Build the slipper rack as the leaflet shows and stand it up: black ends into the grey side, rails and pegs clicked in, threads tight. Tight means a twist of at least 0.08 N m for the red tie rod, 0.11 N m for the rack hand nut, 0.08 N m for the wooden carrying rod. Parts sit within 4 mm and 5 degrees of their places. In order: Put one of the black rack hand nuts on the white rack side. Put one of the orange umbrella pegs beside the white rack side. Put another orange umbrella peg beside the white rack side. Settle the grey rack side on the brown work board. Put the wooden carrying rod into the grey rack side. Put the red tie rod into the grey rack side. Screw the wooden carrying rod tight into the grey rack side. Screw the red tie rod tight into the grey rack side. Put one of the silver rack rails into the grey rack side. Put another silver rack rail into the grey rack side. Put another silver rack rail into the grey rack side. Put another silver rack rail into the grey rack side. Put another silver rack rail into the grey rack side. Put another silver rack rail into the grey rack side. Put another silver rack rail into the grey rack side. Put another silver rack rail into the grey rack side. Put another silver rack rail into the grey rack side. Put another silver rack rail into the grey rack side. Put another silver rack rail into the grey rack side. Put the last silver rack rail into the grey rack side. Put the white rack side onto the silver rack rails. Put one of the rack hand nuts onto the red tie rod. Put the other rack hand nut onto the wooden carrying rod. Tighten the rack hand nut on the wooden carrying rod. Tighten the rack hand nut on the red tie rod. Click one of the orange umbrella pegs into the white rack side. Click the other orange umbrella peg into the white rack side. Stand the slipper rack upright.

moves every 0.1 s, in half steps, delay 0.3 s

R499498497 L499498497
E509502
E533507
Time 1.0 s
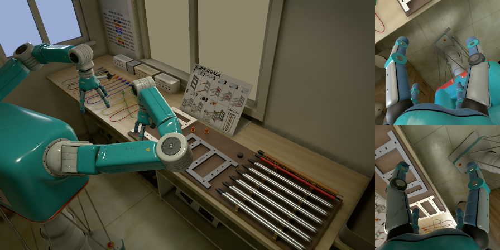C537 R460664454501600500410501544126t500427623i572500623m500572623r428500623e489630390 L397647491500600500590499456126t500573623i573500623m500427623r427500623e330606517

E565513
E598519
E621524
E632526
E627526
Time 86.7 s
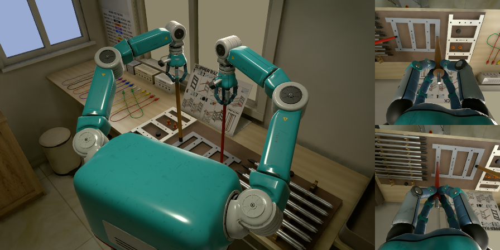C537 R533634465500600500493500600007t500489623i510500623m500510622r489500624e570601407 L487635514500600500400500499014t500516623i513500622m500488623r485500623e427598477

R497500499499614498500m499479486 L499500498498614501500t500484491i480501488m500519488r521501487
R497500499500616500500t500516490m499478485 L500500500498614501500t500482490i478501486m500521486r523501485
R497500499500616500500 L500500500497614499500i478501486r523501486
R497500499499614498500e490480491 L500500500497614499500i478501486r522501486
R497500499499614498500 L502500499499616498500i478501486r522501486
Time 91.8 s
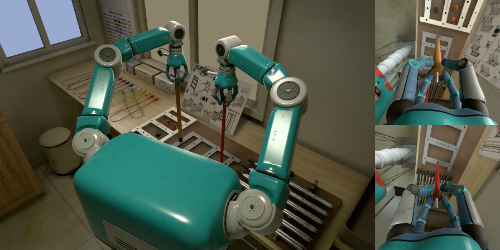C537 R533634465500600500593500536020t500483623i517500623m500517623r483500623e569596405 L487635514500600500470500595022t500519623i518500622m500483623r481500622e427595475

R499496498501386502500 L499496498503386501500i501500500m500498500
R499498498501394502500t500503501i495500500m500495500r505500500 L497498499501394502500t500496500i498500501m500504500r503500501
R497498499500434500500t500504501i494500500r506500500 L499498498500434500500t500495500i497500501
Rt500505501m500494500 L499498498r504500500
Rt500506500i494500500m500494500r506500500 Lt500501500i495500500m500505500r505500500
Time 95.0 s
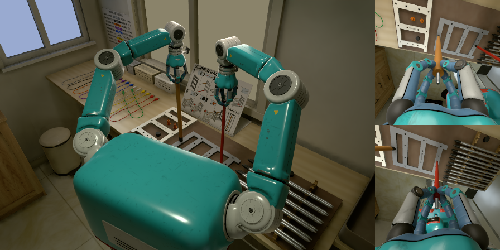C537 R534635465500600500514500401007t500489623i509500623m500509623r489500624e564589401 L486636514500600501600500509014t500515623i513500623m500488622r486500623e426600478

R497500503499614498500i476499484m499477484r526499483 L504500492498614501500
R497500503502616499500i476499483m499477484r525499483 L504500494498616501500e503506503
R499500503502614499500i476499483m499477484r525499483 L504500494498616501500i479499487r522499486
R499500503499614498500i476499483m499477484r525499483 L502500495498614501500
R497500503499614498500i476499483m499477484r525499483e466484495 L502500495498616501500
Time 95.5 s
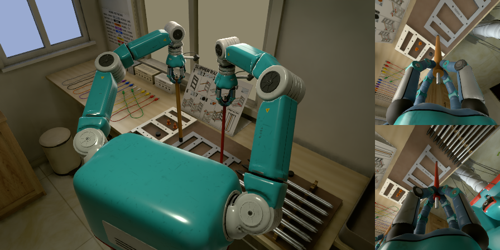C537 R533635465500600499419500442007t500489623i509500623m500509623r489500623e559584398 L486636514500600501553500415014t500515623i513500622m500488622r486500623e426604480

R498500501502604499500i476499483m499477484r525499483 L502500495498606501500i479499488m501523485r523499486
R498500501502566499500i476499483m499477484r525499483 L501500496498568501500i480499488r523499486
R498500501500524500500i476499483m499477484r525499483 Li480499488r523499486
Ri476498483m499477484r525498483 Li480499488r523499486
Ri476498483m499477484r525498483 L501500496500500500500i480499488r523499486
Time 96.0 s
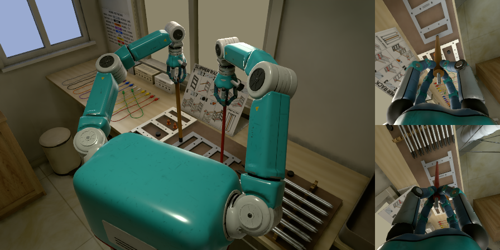C537 R533635465500600500407500538007t500489623i509500623m500509623r489500623e552579396 L487636514500600500456500410014t500515623i513500622m500488622r486500623e426606481

Ri476498483m499477484r525498483 Li480499488r523499486
Rt500514492i481499488m499482489r520499488 Lt500486493i484499491m500518489r518499490
R498498501t500505498i493499497m500494497r507499497 L501496497t500495498i494500498m500506497r506500497
R498496501500492500500t500499500i501500500m500501500r499500500 L501494497500492500500t500501500i501500500m500499500r499500500
R500496500500452500500t500498500i502500500m500502500r498500500 L501496496500452500500t500502500i502500500m500498500r498500500
R500496500501408502500t500497499i503500499m500503499r497500499 L499496496500408500500t500503500i503500500m500497500r497500500
R500496500501386502500t500497499i503500499m500504499r496500499 L499496498502388499500t500503499i503500499
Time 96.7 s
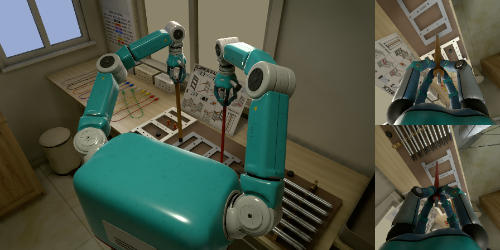C537 R533635465500600500409500542008t500488624i510500624m500509623r488500624e551579396 L487636514500600500452500412015t500516623i513500623m500488622r485500623e427606481

R500496500501384502500t500496499i505500499m500505500r496500500 L499496498503386501500t500501500i503500500m500498499r499500499
R497496499500386500500t500498500i505500499m500505501r497500500e522516507 L499496498502384499500e499486492
R499498498500388500500 L499498498502386499500
R499498496500386500500i501500500 L497496497502386499500
R499496498501384502500 L497498499500386500500m500501500
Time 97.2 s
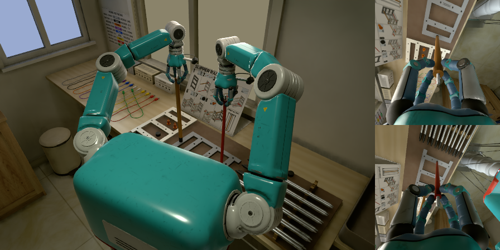C537 R533635465500600500411500455018t500483623i515500623m500514623r484500623e557582398 L487635514500600500539500408022t500519623i517500622m500483623r481500623e427605480

R499498498501386502500 L499498498500386500500
R499498498501388502500e515516507 L499496498503386501500e501484491
R499498496500386500500 L499496498503386501500
R499496496500386500500 L499496496502386499500
R499498498501386502500 L499498498502386499500m500502500
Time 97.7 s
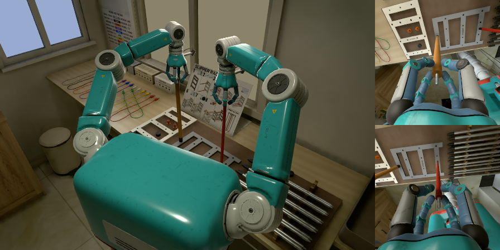C537 R533635465500600500498500400020t500483623i517500623m500517623r483500623e563587400 L487636514500600499600500491023t500519623i517500623m500482623r481500623e426602479

R500498500501386502500 L500498500502386499500
R499498498501386502500 L499496498502386499500
R497498497501388502500e507514508 L499496496503386501500m500502499e503484490
R497498499500386500500 L499496496501386502500m500502499
R499496498500386500500 L499496498500386500500
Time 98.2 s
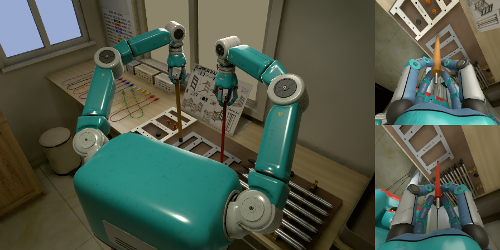C537 R533635465500600500588500452020t500483623i517500623m500517623r483500623e567593403 L487636514500600500554500584023t500519623i518500623m500483623r481500623e426598477

R499498498501384502500 L500498500502384499500m500500499
R499498498501386502500 L499498498503386501500m500499500
R499498496501386502500 L499498496503386501500e504482488
R499496496501386502500 L499496498502386499500
R499498498500388500500 L497496499502386499500t500501500i501500500m500497501
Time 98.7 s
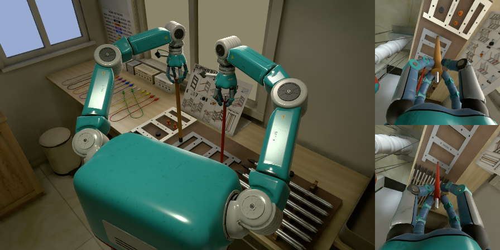C537 R533635465500600500583500555020t500483623i517500623m500517623r483500623e569598405 L487636514500600500450500587021t500519623i518500623m500484622r481500623e427595475

R497498499502392499500t500505500i497500500m500496500r504500500 L497498499502392499500t500496500i496500500m500502501r503500500
R497498499501434502500i496500500m500495500r505500500 L499498498500434500500t500495500m500503501r504500501
R499496498500478500500t500506500i496500500m500494500r505500500 L499496496500478500500i495500500
Rt500506500i495500500m500494500r506500500 Lt500500499i495500500m500505500r504500500
Rt500501499i495500500m500494499r500500499 Li500500499m500505500r506500500
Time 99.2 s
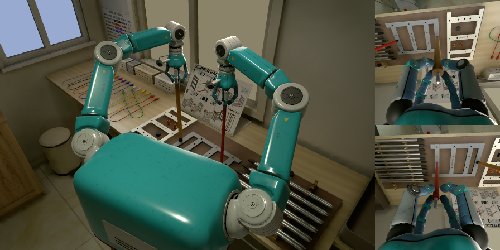C537 R533635465500600500497500600017t500485623i516500623m500515623r484500623e571603407 L487636514500600500400500503021t500518623i517500623m500483623r482500623e428591472

R499498498t500500499m500494499r500500499 Lt500495498i495500498m500505498r505500498
Ri495500500m500499499 Lt500488495i486500492m500513492r514500492
Ri495500500 L499498498t500485494i481500490m500517489r518500489
Rt500508497i492500496m500490495r510500496
Rt500514493i485500490m500481489r518500490
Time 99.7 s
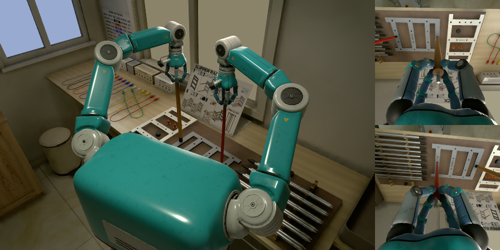C537 R533635465500600500493500600010t500486624i511500623m500510624r486500624e571603408 L487635514500600500400500499016t500516623i515500623m500487624r485500624e428590472

Ri484500489m500480489r519500490e499494496
R499500498m500482489r518500490 L499498498
R499500498500508500500 L499500498500508500500
R501500497500548500500t500513492i484500489m500482488r519500489 L499500498500548500500
R499500498500590500500t500515491i482500487m500479486r521500487 L499500498497592499500t500487493i482500490m500517490
R499500498499612498500t500516490i480500485m499477484r523500485 L499500498497612499500t500485492i480500488m500519488r520500488e497510510
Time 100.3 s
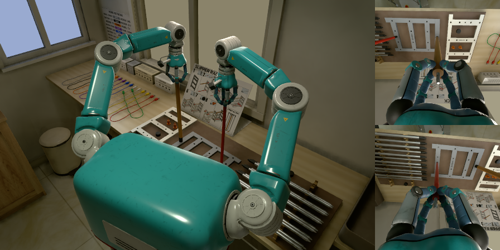C537 R533635465500600500493500600007t500488623i508500623m500508623r487500623e571602407 L487636514500600500400500499014t500515623i514500623m500487623r486500623e428591472

R499500498499614498500t500517490i479500485r524500484 L500500500500614500500t500484491i478501486m500522486r522501486
R499500496500616500500i480500486m499477484 L501500497500616500500t500483490i476501485m500523485r523501485
R499500496500614500500m499477484e496480489 L499500498498614501500
R497500497500616500500 L499500498497616499500r522501486
R497500497499616498500 L499500498497616499500
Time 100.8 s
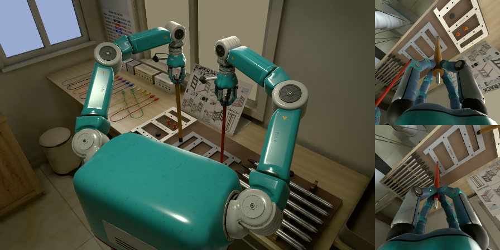C537 R533635465500600500566500575006t500489623i508500622m500508623r487500623e570599406 L487636514500600500429500571014t500515623i514500623m500487623r486500623e428593473

R495500498498614501500 L499500498498616501500
R496500499500614500500e489480491 L500500500500614500500
R496500499499614498500 L499500498497614499500
R494500500499614498500m499476484r524500485 L499500498497614499500
R494500502502614499500m499476484 L502500499498616501500
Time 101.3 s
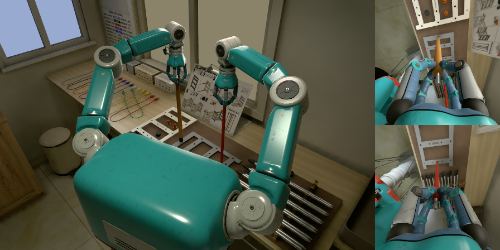C537 R534635465500600500597500476006t500489623i508500622m500508623r487500623e568595404 L487636514500600500530500595014t500514623i514500623m500487623r486500623e427597476

R494500502502614499500m499476484e482478489 L501500497498616501500e501508504
R495500504500614500500m499476484 L501500497497616499500
R495500504502614499500t500515491m498476484 L501500497497616499500
R493500504502614499500m498476484 L501500497498614501500
R493500504500616500500m498476483 L501500496498616501500
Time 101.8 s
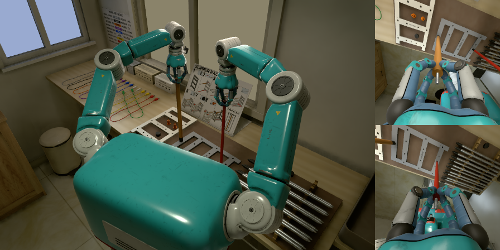C537 R534635464500600500525500403006t500489623i508500622m500509623r487500623e565589401 L487636514500600500598500519013t500514623i514500623m500487623r486500623e426601478

R493500504500614500500m498476483e470480493 L501500496498616501500
R492500503501614497500m498476483 L501500496498614501500
R492500503501616497500t499516490m498476483 L501500496498616501500
R494500502500614500500m498477484 L502500495498616501500
R496500501500614500500m498477484 L502500495498616501500
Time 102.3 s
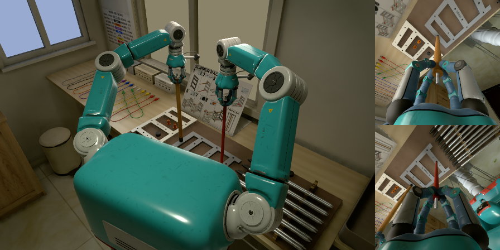C537 R534635465500600500426499433006t500489623i508500622m500509623r488500623e560584398 L487636514500600501562500422013t500514623i514500623m500487623r486500623e426604480

R496500501500606500500m498477484 L501500496498608501500e503504503
R496500499502566499500m498477484 L501500496498568501500
R497500499500524500500m498477484
Rm498477485
R497500499500500500500m498477485 Lt500484492m501523485r523501486
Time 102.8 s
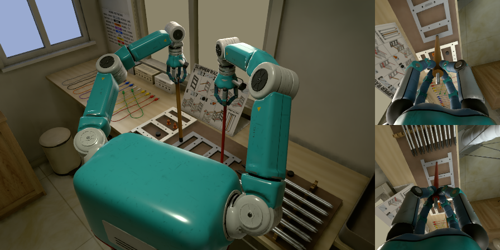C537 R534635465500600500405500532006t500488623i508500622m500508623r488500623e552580396 L487636514500600500462500408013t500514623i513500623m500487623r486500623e426606481

Rt500513493i484500490m498482489r518500490 Lt500488494i482501490m501518489r518501490
R497496499t500505498i494500497m499494497r507500497 L501498496t500496498i494500497m500507497r506500497
R497494499500492500500t500499500i501500500m500501500r499500500 L501496496500492500500t500501500i501500500m500499500r499500500
R497496499500452500500t500498500i502500500m500502500r498500500 L501496496500452500500t500502500i502500500m500498500r498500500
R499496498500408500500t500497499i503500499m500503499r497500499 L501496496500408500500t500503500i503500500m500497500r497500500
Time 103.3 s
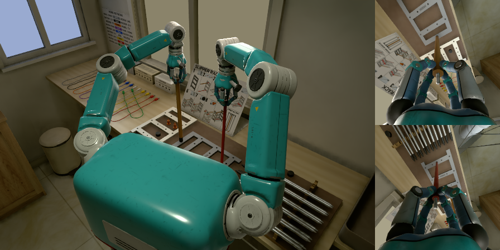C537 R533635465500600500409500542006t500488623i508500622m500508623r488500623e551579396 L487636514500600500452500412014t500514623i513500623m500487623r486500623e426606481

R500496500501388502500t500497499i503500499m500504499r497500499 L499496496503390501500t500503500i504500500m500497500
R500498500501386502500i503500500m500503500r498500500e522514507 L499496498503386501500i503500500m500498499r498500499
R499496498500388500500i502500500r499500500 L499496498502386499500
R497496497500386500500t500501500i501500500 L499498498502386499500e497486492
R499498498501386502500 L497496499502386499500
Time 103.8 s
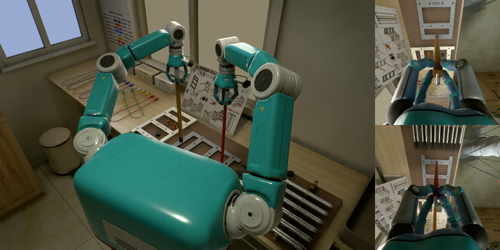C537 R533635465500600500401500485013t500484623i512500622m500511622r485500622e556582397 L487636514500600500508500400021t500518623i516500623m500483623r482500623e427605480

R499498498501386502500 L499496498502386499500i501500500m500499500
R499498498500386500500 L499498498502386499500
R497498499500388500500i499500499 L497498499502386499500i501500500m500499500
R497498499501386502500i498500499 L497496499500386500500
R499496498501384502500e513516508 L499496496500386500500t500501500i501500500m500499500e501484491
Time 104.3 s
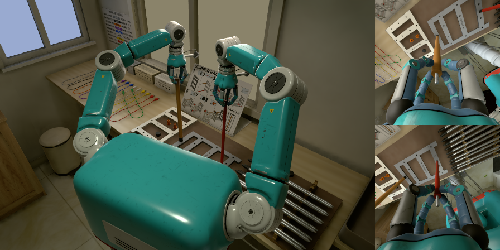C537 R533635465500600500467500406015t500484623i515500623m500513623r484500623e562586400 L487636514500600500592500460024t500519623i518500623m500482623r481500622e426602479

R499496498500388500500i497500499 L499498498503386501500r499500500
R497498497501386502500i497500499 L497496499503386501500
R497498499501386502500i497500499 L499496498502388499500
R500498500501386502500 L499498498502386499500
R497498499500386500500i497500499m500499499 L497498497502384499500
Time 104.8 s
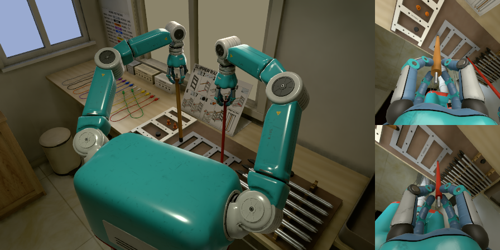C537 R533635465500600500568500427016t500484623i515500622m500513623r484500623e566591402 L487636514500600500578500563026t500520623i520500623m500480623r481500622e427599477

R497498497500386500500m500498499e506514506 L497496497502384499500
R497498497501386502500i500500501 L499496498500386500500
R499496498501384502500i501500500m500497498 L499496498501386502500e508482487
R499498498501384502500 L499498498503386501500
R497498499501386502500i501500500 L499496498502384499500
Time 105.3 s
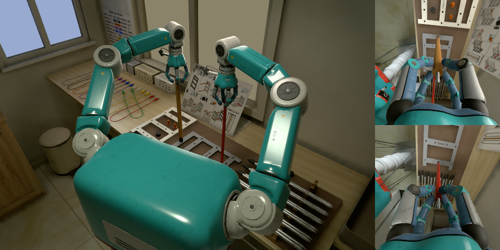C537 R533635465500600500597500525017t500484623i512500622m500515623r484500623e569597405 L487636514500600500481500598026t500520623i520500623m500480623r480500623e426596475

R497498497500388500500m500498499 L497498497502386499500
R499496498502394499500t500504500i499500501m500501500r503500500 L497498499502394499500t500496500i497500500m500503500r503500500
R499498498500434500500t500505500i498500501m500502501 L499496498500434500500t500495500i496500500m500504500
R499498498500476500500t500505500i497500501r504500500 L499496498500478500500t500495500i496500500r504500500
Rt500505500i496500500m500502501r499500500 L499498498500496500500t500495500i496500500m500504500r504500500
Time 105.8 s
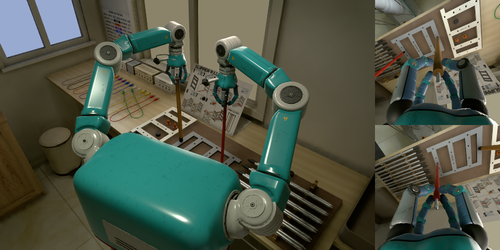C537 R533635465500600500523500597015t500484623i513500622m500513622r484500623e571602407 L487636514500600500404500529026t500520623i520500623m500480623r480500623e428592472

Rt500501500i495500500 Lt500500499i496500500m500504500
Ri495500500 Li496500500m500504500r502500500
Rt500499499i495500500 Lt500501499i495500500m500499500r499500500
Rt500504498i497500498m500497499r504500499 Lt500495499i495500498m500504498r505500498
Rt500509496i491500494m500491496r510500496 Lt500488495i487500492m500513493r515500493
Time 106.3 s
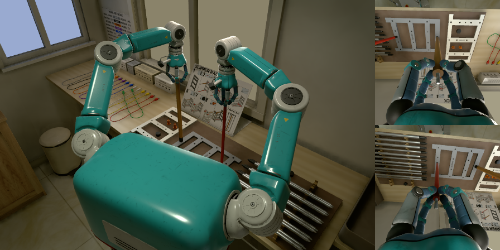C537 R533635465500600500492500600012t500489624i510500623m500515623r484500623e571603408 L487636514500600500400500499018t500515624i515500623m500484623r483500623e428591472

Rt500512494i486500490m500485492r515500492 Lt500486493i483500489m500517490r519500490
Rt500512494i484500489m500485492r517500491 Lt500488494i484500490m500516491
R499498498m500488493r517500491 L497498499i485500491r517500491
R499500498500508500500 L497500499500508500500m500515492
R499500498500548500500i486500491e500490494 L499500498500548500500
R499500498500592500500r517500491 L499500498498592501500
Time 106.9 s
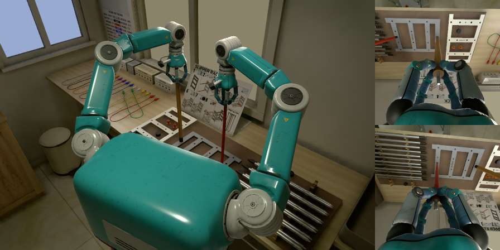C537 R533635465500600500492500600006t500491622i506500622m500511621r485500622e571603408 L487636514500600500400500499014t500514623i512500622m500487622r484500623e428591472

R499500498499612498500 L500500500498612501500t500486493i483500490m500517490r519500489
R499500498499612498500t500512493i484500489m500486491r519500489 L500500500497614499500t500485492i481500489m500519489r521500488
R499500496499614498500t500513492i481500488m500483490r521500488 L499500498497614499500t500483490i479500486m500521487r523500486e494512508
R499500496500614500500t500515490i480500485m500481488r523500485 L499500498500614500500
R498500494500614500500i480500486r523500486e494480489 L499500496500614500500i479500487
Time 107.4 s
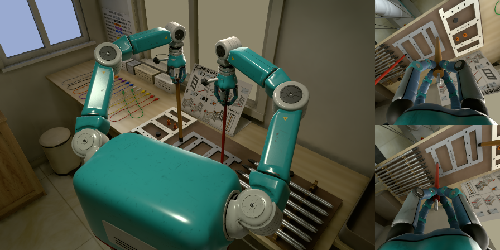C537 R533635465500600500549500587006t500492622i506500622m500511621r485500622e571600406 L487636514500600500416500554014t500514623i513500622m500487622r485500622e428593473

R498500494499614498500 L499500496498614501500
R497498497499614498500t500514491 L499500498498616501500
R497500497500614500500 L499500498498616501500
R495500498500614500500e489478491 L499500498498614501500
R493498498500614500500 L497500497498616501500
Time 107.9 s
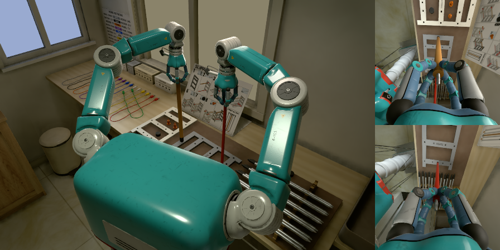C537 R534635465500600500600500498005t500492622i506500622m500511621r486500622e569596404 L487636514500600500508500600013t500514622i512500622m500487622r485500622e427597476

R493498498500614500500 L497500497498616501500
R494500500500614500500 L499500496498616501500
R492500503499614498500e477480493 L499502496498616501500e499508504
R491500503499614498500e472480493 L499502496498616501500
R488500502502614499500e476482491 L498500494496614501500
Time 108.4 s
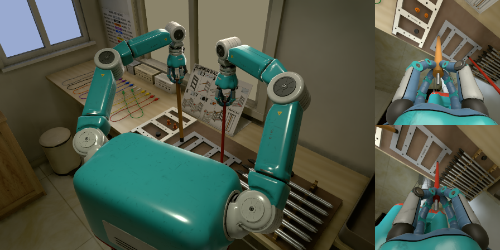C537 R534635465500600500545500411005t500492622i506500622m500511621r486500622e566590401 L487636514500600500592500539013t500514622i512500622m500487622r485500622e426600478

R488502502502614499500i482500488r523500486e477482493 L499502496496614501500
R489502504500614500500e475482494 L501502496497616499500
R488502502500614500500e473484494 L499502496498616501500
R488502502500614500500i480501487e471486495 L499502496498616501500
R488502502500614500500 L501502496498616501500i480499488r523499486
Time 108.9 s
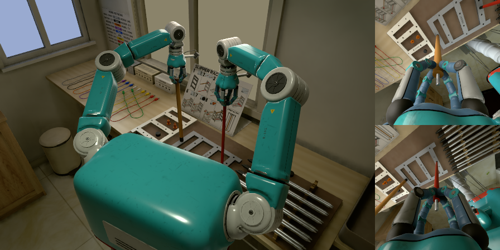C537 R535635465500600500441500419005t500492622i506500622m500511621r486500622e561585399 L487636514500600500578500437013t500513622i512500622m500486622r485500622e426603479

R489500504499612498500 L499502496498614501500
R490500501500606500500 L499502496496608501500
R490500501502564499500 L499500496498568501500
R492500501500520500500 Li480499488r523499486
Rt500515490i482500487 Li480499488r523499486
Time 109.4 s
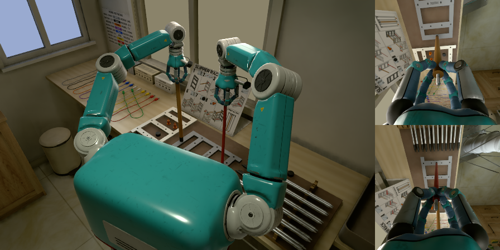C537 R534635465500600500401500515005t500491622i506500622m500510621r486500622e554580397 L487636514500600501480501402013t500513622i512500622m500486622r485500622e426606481

Li480499488r523499486
Rt500512493i486500491m501486492r518500490 Lt500487493i485499491m500517490r518499490
R491498499t500504498i495500498m500495498r507500497 L499498496t500496498i495500497m500506497r506500497
R491496499501490502500t500499500i501500500m500501500r499500500 L499496496500492500500t500501500i501500500m500499500r499500500
R494496500501450502500t500498500i502500500m500502500r498500500 L499496496500452500500t500502500i502500500m500498500r498500500
R494498500500408500500t500497500i503500500m500503500r497500500 L499496496500410500500t500503500i503500500m500497500r497500500
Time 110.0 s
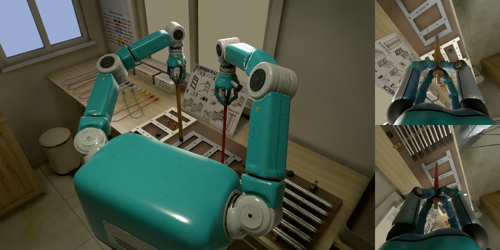C537 R534635465500600500409500543005t500491622i506500622m500510621r486500622e552579396 L487636514500600500452500412013t500513622i512500622m500486622r485500622e426607481

R496498499500388500500t500498499i503500500m500503500 L499498498500390500500i503500500
R496498499501384502500i503500500m500501500 L499498498502386499500m500499499e500486494
R496496499499384503500m500499500e522516507 L497496499503386501500
R495496498501382502500t500503498m500499500 L497496497502386499500r501500500
R493498498501382502500r503500500 L497496497502386499500m500502499
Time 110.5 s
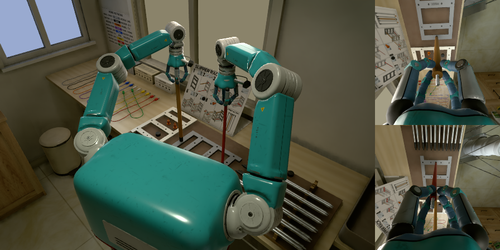C537 R534635465500600500401500487014t500485624i509500622m500513621r482500623e556582397 L487636514500600500508500400022t500517623i515500622m500481623r481500623e427606481

R492500501501382502500t500503499r504500500 L497498497500386500500m500504499
R494500500500382500500 L499498498502384499500m500505499r503500499
R497498499500384500500t500503499 L499496498502386499500i501500500
R497496497501384502500t500501500i497500499e513516508 L497496497502386499500m500501500e499486492
R497496497501386502500i496500499 L497498499502384499500r500500499
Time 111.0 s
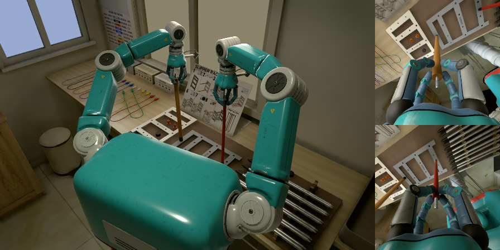C537 R534635465500600500465500406013t500486622i512500623m500512621r483500623e562587400 L487636514500600500592500460024t500517623i517500622m500480622r480500623e426602479

R497498497501386502500i495500498 L497496499502384499500m500499500r499500500
R497498499501386502500 L499496498500386500500r499500500
R497498499500384500500t500499500i494500497 L497498499501386502500
R497498499500386500500m500498499 L497498497503386501500
R497496499501388502500i495500497 L499496496502386499500t500500499e501482489
